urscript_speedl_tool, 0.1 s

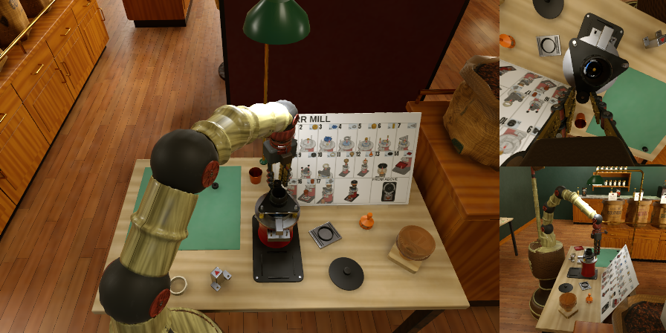R 81 852 698, 0 100 1, -91 0 -42, 32. Base. Camera 1084, -1 75 67, 100 1 0

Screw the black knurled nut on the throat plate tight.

speedl(in_tool([-0.007, -0.001, -0.003, -0.01, 0.00, -1.90]), a=5)
rq_move(193)
set_base([0.000, 0.000, 0.00])
